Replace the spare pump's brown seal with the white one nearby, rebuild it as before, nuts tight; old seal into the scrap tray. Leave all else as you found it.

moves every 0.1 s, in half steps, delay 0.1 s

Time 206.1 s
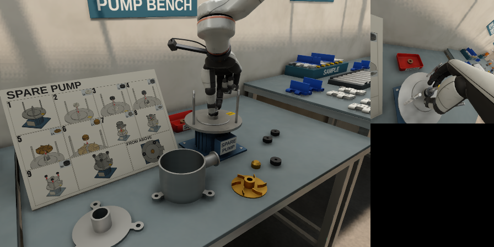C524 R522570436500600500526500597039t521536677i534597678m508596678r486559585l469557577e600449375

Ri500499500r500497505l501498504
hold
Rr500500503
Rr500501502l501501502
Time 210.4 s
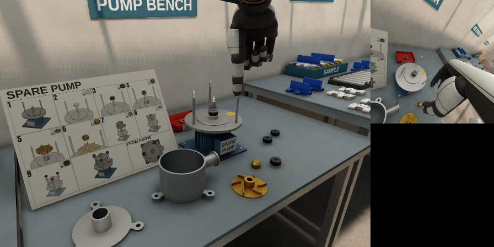C524 R535542403499600501526499597036t521523677i521600678m509561606r486557594l470556585e625436361

R526522436t500511500
R525534443t500503499i500494499m500501499r500500499l500500499
R521546449t500501500i500499500m500501500r500500499l501500500
R516556461t500502500i500498500
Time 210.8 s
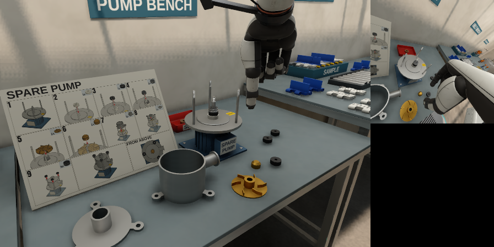C524 R540548389500600501525499597024t521533677i522596678m509562605r486557594l470556584e628435358

R511564472t501510499i501493499m500500498r500500498l501500498
R508568485t500503500i500501500m499500500r500500501l500499500
R505570493r500500501
R505570497l500500501
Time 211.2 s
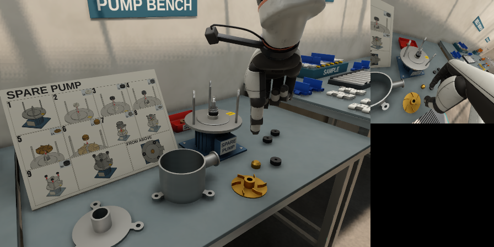C524 R542563383500600500525500597018t522538676i522594678m509562604r486557593l470555584e622437356

R503572501i499502500m500500501
R503572501
R503570501
R503566501
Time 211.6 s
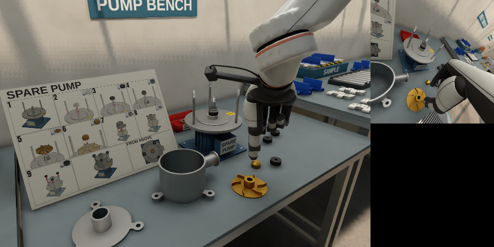C524 R542579383500600500525500597022t521536677i522597678m509562606r486557594l470555584e612441356

R503564501
R503550501
R503534501
R501514502
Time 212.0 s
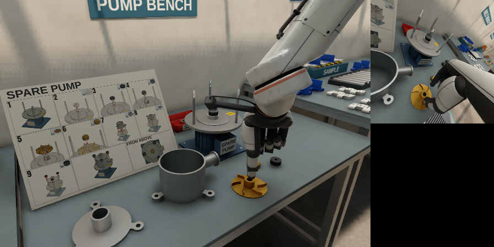C524 R542592383500600500525500597022t521536677i522597678m509562606r486557594l470555584e602446355

hold
hold
hold
R501506497
R500516496
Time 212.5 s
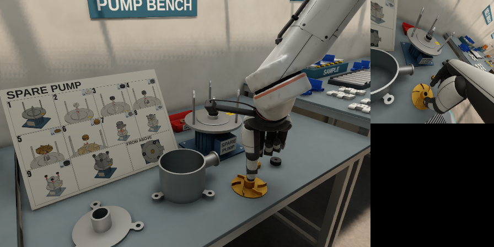C524 R542593383500600500525500597022t521536677i522597678m509562606r486557594l470555584e601446355

R500528496500498500500
R499534498
R502530499
R503522501
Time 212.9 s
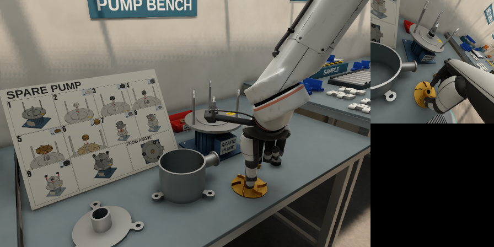C524 R542599382500600500525500597022t521536677i522597678m509562606r486557594l470555584e597449354

hold
hold
hold
Rt500507500i500495500
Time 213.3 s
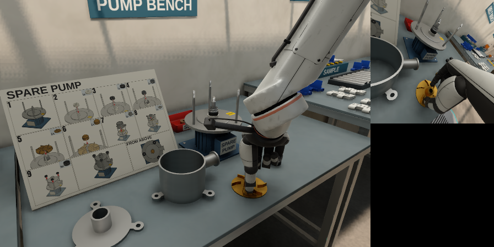C524 R542602382500600500524500597022t521536677i522597678m509562606r486557594l470555584e594451354

Rt500512500i500490500
Rt500513500i501489500
Rt500503500i501492500
Rt501504498i501495498m500500498r500500499l500500499
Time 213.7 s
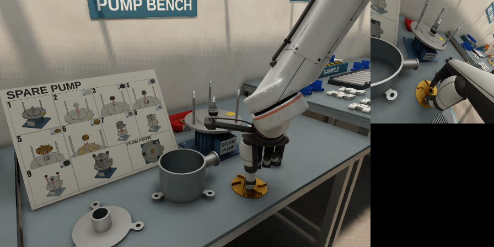C524 R542602382500600500524500597010t521545677i522591679m509562606r486557594l470555584e595451354

Rt502513495i502487495m500499495r500500496l500501497
Rt502524491i503479492l501501496
Rm500500495r500500496l501501496
Rt502524493i503478493m500500495r500500496l501501496
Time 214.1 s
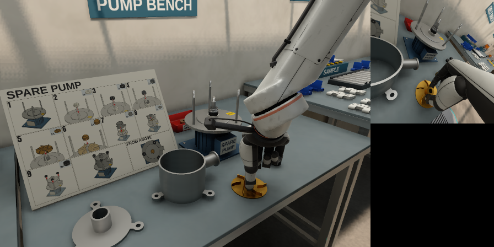C524 R542602382500600500524500597008t522546676i523589677m509561602r486557591l470556582e594451354

Rt502523493r500500496
Rm500500496r500501496l500501497
Rm500500496r500501496l500501497
hold
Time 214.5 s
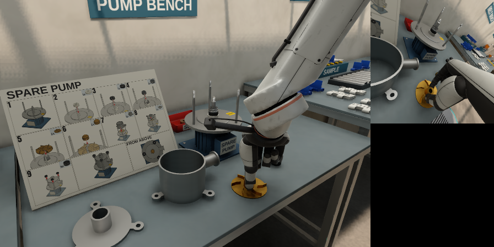C524 R542602382500600500524500597007t522546676i522589678m509562597r486557586l470557578e594451354

R503494501m500500496r499501496l500501497
R503484501m500501496l500501497
R502464499
R502444499m500502497r500502498
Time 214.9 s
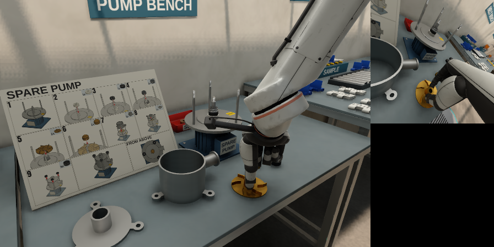C524 R542601382500600500524500597008t522547676i522589678m509562592r486558582l469559574e595450354

R500422500
R501406502
R501396502
R503394501
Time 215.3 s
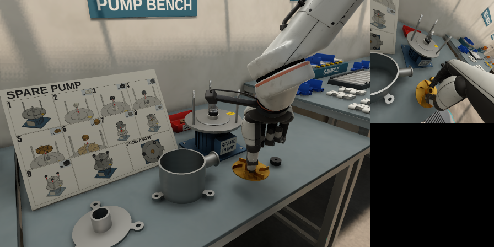C524 R542585382500600500524500597009t522547676i522589678m509564589r486560580l469559573e607443355

R501396502502502499500
R498394505
R494398514
R491402531
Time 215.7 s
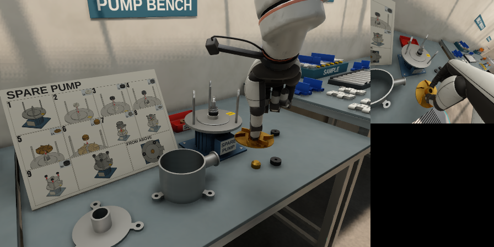C524 R542563383500600500525500597009t522547676i522589678m509564589r486560580l469559573e621437356

R486416552
R477434570
R471454584
R469472594
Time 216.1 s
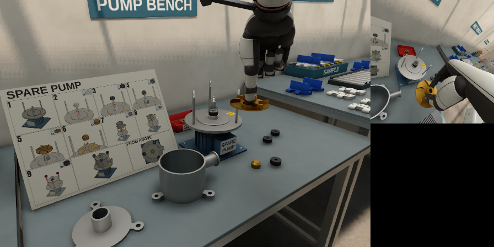C524 R538544393500600500525500597009t522547676i522589678m509564589r486560580l469559573e628435359

R468484597
R467488599501502502500
R469490598
R469490598
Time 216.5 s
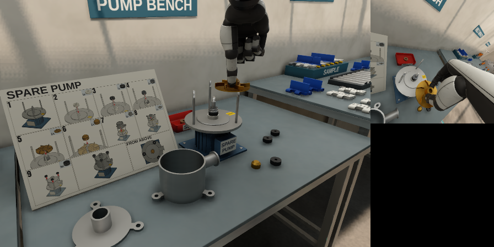C524 R531540414501600499525501597009t522547676i522589678m509564589r486560580l469559573e621437363

R471500593
R474516582
R483538555
R492554524
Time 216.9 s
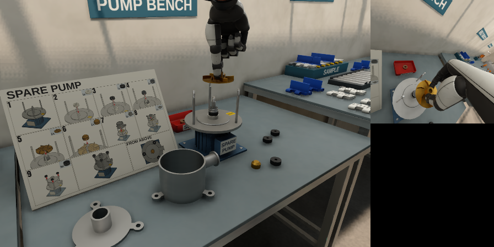C524 R524541433501600499526501597009t522547676i522589678m509564589r486560580l469559573e612441370

R500552504
R503538496
R503520496
R502506499
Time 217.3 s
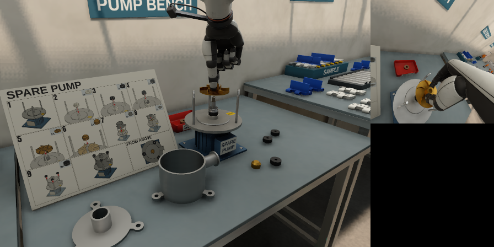C524 R523552437500600500526500597008t522547676i522589678m509564589r486560580l469559573e608444372

hold
hold
hold
R502504499
R501514497
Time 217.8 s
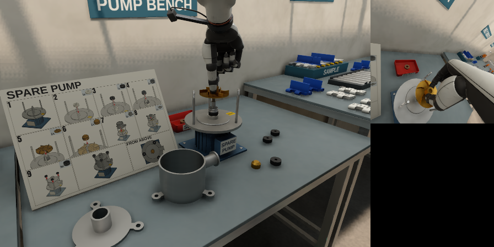C524 R523553437500600500526500597008t522547676i522589678m509564589r486560580l469559573e607444372

R502522499
R504524498
R504524500
R503522501
